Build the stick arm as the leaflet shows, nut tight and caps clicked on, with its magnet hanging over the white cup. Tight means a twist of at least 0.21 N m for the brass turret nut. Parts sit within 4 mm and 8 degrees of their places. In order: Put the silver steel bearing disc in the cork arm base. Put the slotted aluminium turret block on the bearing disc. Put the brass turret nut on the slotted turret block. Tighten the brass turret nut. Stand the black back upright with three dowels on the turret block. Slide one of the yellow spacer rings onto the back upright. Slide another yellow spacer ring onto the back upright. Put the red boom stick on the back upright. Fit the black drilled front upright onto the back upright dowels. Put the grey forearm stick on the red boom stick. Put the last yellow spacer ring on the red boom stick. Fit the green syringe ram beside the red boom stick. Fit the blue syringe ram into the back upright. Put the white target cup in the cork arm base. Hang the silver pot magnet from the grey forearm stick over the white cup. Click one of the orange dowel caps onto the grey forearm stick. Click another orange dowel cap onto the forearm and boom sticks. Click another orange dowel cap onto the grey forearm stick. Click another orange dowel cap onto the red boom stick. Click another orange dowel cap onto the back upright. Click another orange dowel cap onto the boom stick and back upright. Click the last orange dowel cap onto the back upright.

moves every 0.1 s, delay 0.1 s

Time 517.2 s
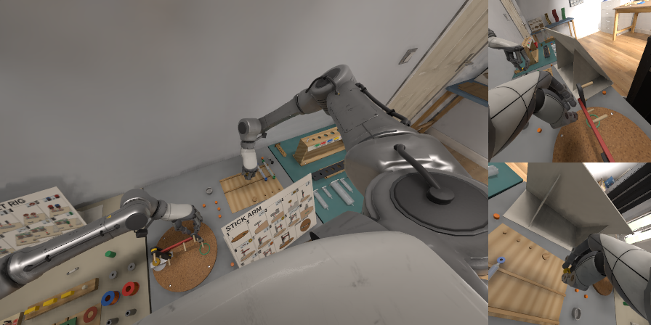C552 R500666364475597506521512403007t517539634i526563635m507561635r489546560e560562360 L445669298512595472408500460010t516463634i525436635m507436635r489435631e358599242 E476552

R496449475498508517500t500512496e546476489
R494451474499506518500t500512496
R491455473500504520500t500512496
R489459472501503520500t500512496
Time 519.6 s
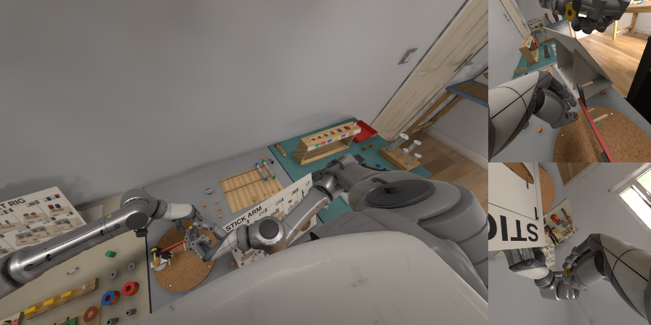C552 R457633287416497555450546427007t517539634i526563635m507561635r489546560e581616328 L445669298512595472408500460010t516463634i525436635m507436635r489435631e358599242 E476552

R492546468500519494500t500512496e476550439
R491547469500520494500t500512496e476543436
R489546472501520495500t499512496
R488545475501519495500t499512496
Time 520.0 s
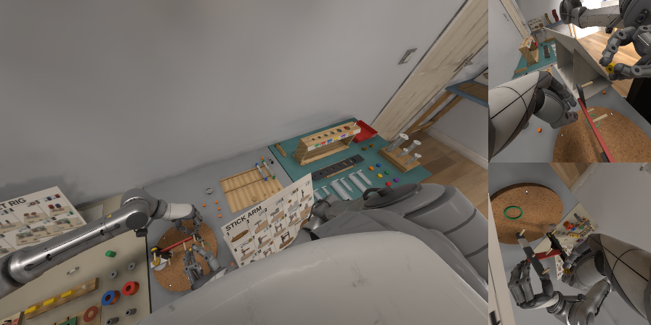C552 R454653276435501576435551444007t517539634i526563636m507561635r489546560e571638303 L445669299512595472408500460010t516463634i525436635m507436635r489435631e358599243 E476552

R487542482501519497500t499512496
R485538491502518499500t499512496
R486525504502512500500t499512496e477507479
R489510514t499512496e486501503
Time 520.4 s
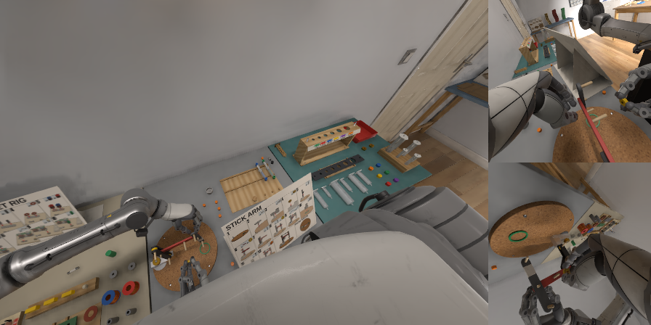C552 R448670271458500591424555465007t517539634i526564636m507561635r489546560e560648278 L445669299512595472408500460010t516463634i525436635m507436635r489435631e358599243 E476552

R495501514t499512496
R500499507t499512496
Rt499512496
R501499498t499512496
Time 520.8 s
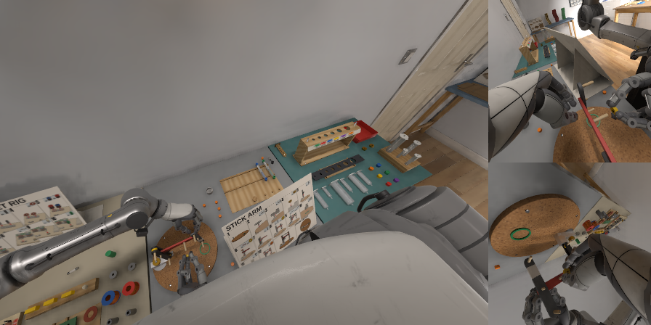C552 R446671275460500592424555466007t517539634i526563636m507561635r489546560e557648279 L445669299512595471408500460010t516463634i525436635m507436635r489435631e358599243 E476552

Rt499512496m500495498
Rt499512496
Rt499511496i499492497
Rt499511496
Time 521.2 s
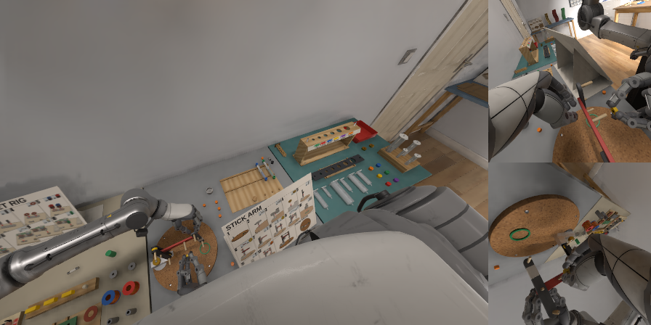C552 R446671275460500591424555466007t517539634i526564636m507561635r489546560e557648279 L445669299513595472408500460010t516463634i525436635m507436635r489435631e358599243 E476552

Rt499512496
Rt499512496i498494497
R501499500t499512496
R499498503t499512496 L502500497
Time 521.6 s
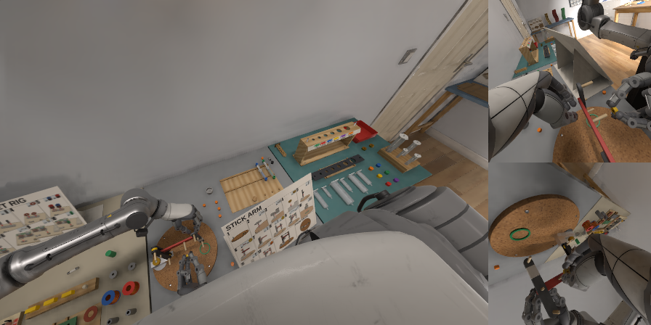C552 R446671275459500591424555466007t517539634i526563635m507561635r489546560e557648279 L445669299513595472408500460010t516463634i525436635m507436635r489435631e358599243 E476552

R497497506500501501500t499512496 L502500495
R496497507t499512496
R497497506t499512496
R499498504t499512496
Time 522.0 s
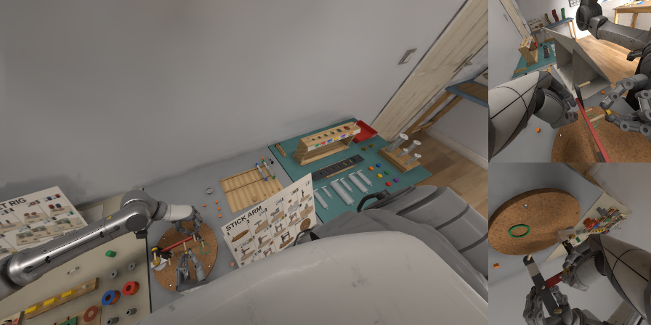C552 R444670278460500592423554467007t517539634i526563635m507561635r489546560e556648280 L445669298513595472408500460010t516463634i525436635m507436635r489435631e358599242 E476552

Rt499512496
R501500501t499512496
Rt499512496
R500500500t499512496
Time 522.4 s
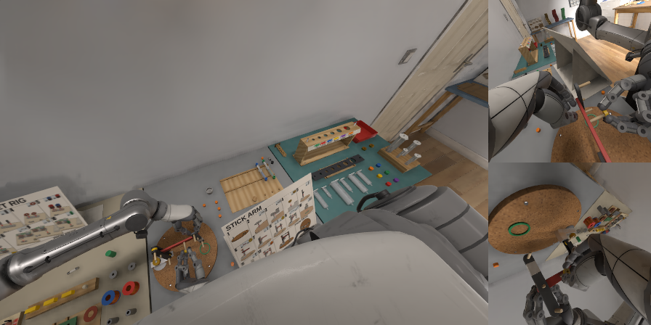C552 R444670279460500592423554467007t517539634i526563635m507561635r489546560e556648281 L445669298513595472408500460010t516463634i525436635m507436635r489435631e358599242 E476552

Rt499512496i499493498
R500499500t499512496
R501498500t499512496
Rt499512496
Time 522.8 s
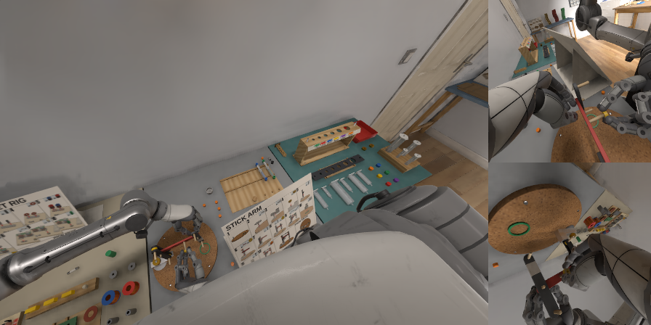C552 R444670279460500592423554467007t517539634i526563635m507561635r489546560e555648281 L445669298513595472408500460010t516463634i525436635m507436635r489435631e358599242 E476552

R502499500t499512496
R502499501t499512496
R502500501t499512496
Rt499512496
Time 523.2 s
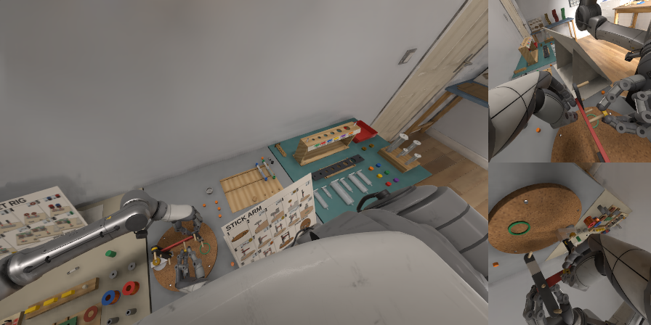C552 R444670279460500592423554467007t517539634i526563635m507561635r489546560e556648281 L445669298513595472408500460010t516463634i525436635m507436635r489435631e358599242 E476552

R501500500t499512496
R500500500t499512496 Li500499501
Rt499512496
R501499501t499512496
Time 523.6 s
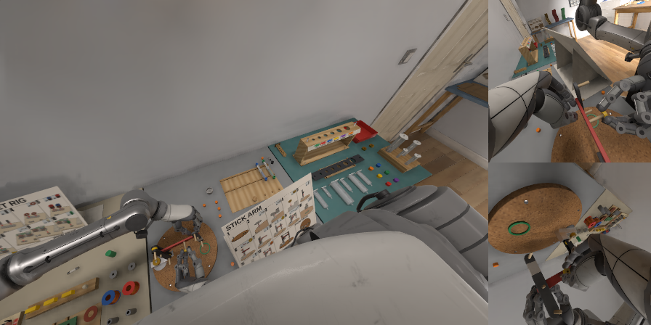C552 R443670280460500592423554467007t517539634i526563635m507561635r489546560e555648281 L445669298513595472408500460011t516463634i525436636m507436635r489435631e358599242 E476552

Rt499512496
R501499500t499512496
Rt499512496 Li500501499
Rt499512496
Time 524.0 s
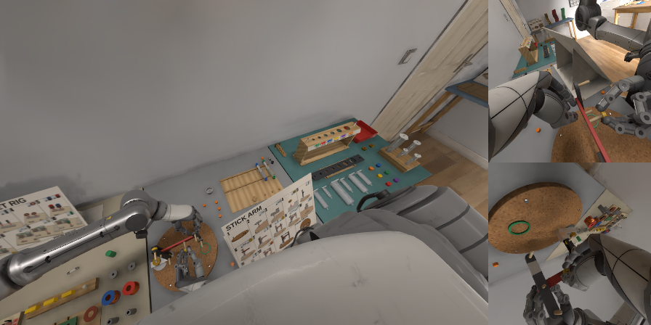C552 R443670280460500592423554467007t517539634i526563635m507561635r489546560e555648281 L445669298513595472408500460011t516463634i525436635m507436635r489435631e358599242 E476552

Rt499512496
Rt499512496
Rt499512496
Rt499512496
Rt499512496
Rt499512496 L502499500
Rt499512496
Rt500512496
Rt500512496
Rt500512496
Rt500512496
R500499503t500512496
R498499506t500512496
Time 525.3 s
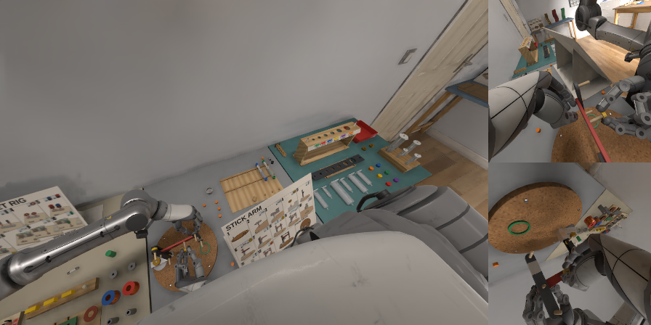C552 R443670280460500592423554467007t517539634i526563635m507561635r489546560e555648281 L445669298513595472408500460010t516463634i525436635m507436635r489435631e358599242 E476552

R497499508t500512496m499494497
R497498509t500510497i498494498m499495498
R498498506t500504499i499498499m500498499
R500499502t500499500i500501500m501500500
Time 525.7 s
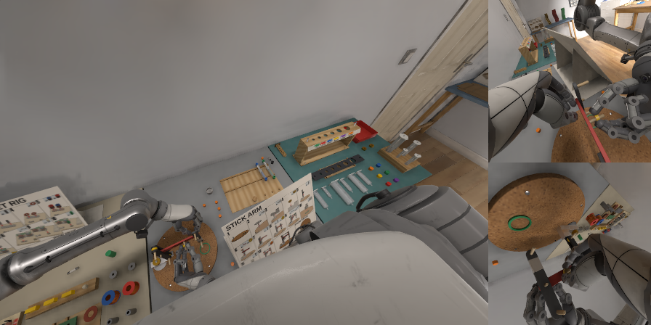C552 R442670284460500592423554467007t517539634i526563635m506561635r489546560e555647283 L445669298513595472408500460010t516463634i525437635m507436635r489435631e358599242 E476552

Rm501501500
Rt500499500i500501500m500501500
Rm500501500
Rt500498500i500502500m500503500
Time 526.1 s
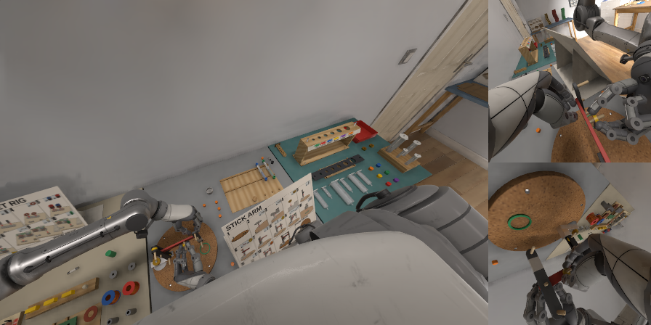C552 R442670284460500592423554467011t516537634i526565635m507562635r489546560e555647283 L445669298513595472408500460010t516463634i525437635m507436635r489435631e358599242 E476552

Rt499494500i500506500m500508500r500499502
Ri500507500m500510500r500499506
Ri499504500m500506500r500497507
Ri499500500r500498507
